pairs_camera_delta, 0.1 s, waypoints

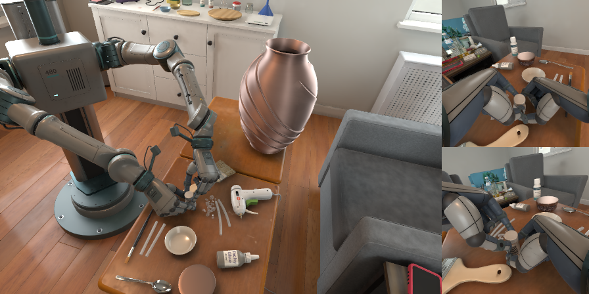R -93 167 782, 62 34 71, 44 60 -67, 8, tips 15 27 122, 15 67 123, 7 31 73, -8 28 66, -17 31 57. L -86 137 760, -44 84 33, -60 -55 58, 7, tips 15 -28 121, 16 -66 123, 7 -32 76, -8 -29 69, -17 -30 60. Camera 661, 5 -75 -65

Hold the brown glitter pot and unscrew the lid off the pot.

R: position x=+0 y=-1 z=-1 rotation rx=-0.4 ry=+7.9 rz=+7.1 grip=-8 thumb thumb_x=+1 thumb_y=+2 thumb_z=+0 index index_x=+0 index_y=-3 index_z=+0 middle middle_x=-1 middle_y=+2 middle_z=+4 ring ring_x=+0 ring_y=+1 ring_z=+2 little little_x=+0 little_y=+0 little_z=+6 | L: position x=+0 y=+0 z=+0 rotation rx=+0.5 ry=-6.8 rz=-5.8 grip=-7 thumb thumb_x=+1 thumb_y=-16 thumb_z=-5 index index_x=+2 index_y=+16 index_z=-4 middle middle_x=-1 middle_y=-2 middle_z=+3 ring ring_x=+0 ring_y=-1 ring_z=+2 little little_x=+0 little_y=-1 little_z=+5
